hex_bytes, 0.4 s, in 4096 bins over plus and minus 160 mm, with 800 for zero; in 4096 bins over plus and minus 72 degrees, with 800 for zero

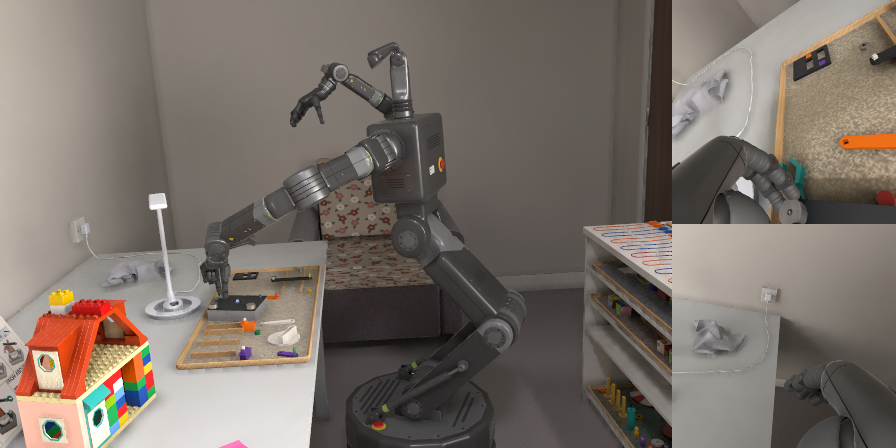R -123 218 2477, -12 91 -40, -96 0 29, 96, tips 15 -12 123, 21 106 124, 4 106 125, -13 107 122, -28 104 102. L -375 640 1820, 0 100 3, 36 2 -93, 17, tips 16 -31 124, 24 -63 126, 6 -62 126, -10 -43 56, -22 -42 51. Base. Camera 696, -2 24 97, 100 7 0

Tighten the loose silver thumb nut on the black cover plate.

8008008008008008000008008008008008008008008008008008008008008008008008008007DE7E27F3D1C8058E784281E75A83380E78B82F800800800800800800800800800
